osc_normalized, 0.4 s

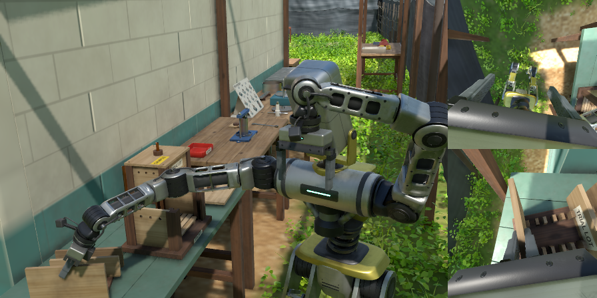R 581 -605 155, 36 -44 -83, -77 -63 0, 12. L 334 72 510, 0 0 -100, 0 -100 0, 110. Base. Camera 1220 539 906, -75 -59 -30, -61 79 -5

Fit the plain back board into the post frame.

[-0.014, 0.009, 0.258, 0.000, 0.000, 0.000, 1.00, 0.000, 0.000, 0.000, 0.000, 0.000, 0.000, -1.00, 0.000, 0.000, 0.000]
